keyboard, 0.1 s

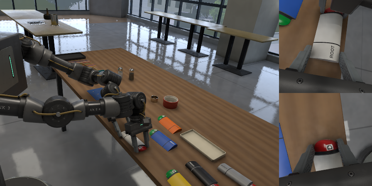R 55 632 750, 21 94 -27, -79 0 -61, 49. L -18 632 849, 44 70 -56, -79 0 -61, 59. Camera 647, 3 45 89, 100 -7 0

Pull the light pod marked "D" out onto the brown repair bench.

R> d3 s4 x12 L> x12
